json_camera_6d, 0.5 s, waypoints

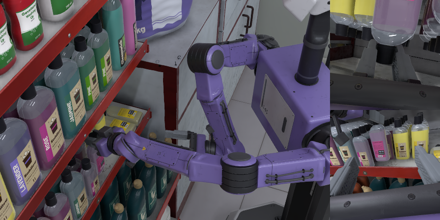R 8 117 1584, -99 -10 1, 8 -69 72, 94. L -231 87 1548, -67 -9 74, -66 52 -54, 29. Camera 1305, -1 -73 -69
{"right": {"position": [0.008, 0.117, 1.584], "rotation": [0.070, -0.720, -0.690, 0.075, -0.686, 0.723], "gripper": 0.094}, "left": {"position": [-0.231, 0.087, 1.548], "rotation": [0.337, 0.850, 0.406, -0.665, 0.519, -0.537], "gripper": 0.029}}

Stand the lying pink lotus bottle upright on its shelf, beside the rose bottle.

{"right": {"position": [0.009, 0.117, 1.583], "rotation": [0.063, -0.720, -0.691, 0.074, -0.688, 0.722], "gripper": 0.094}, "left": {"position": [-0.236, 0.107, 1.566], "rotation": [0.330, 0.850, 0.411, -0.663, 0.518, -0.540], "gripper": 0.001}}
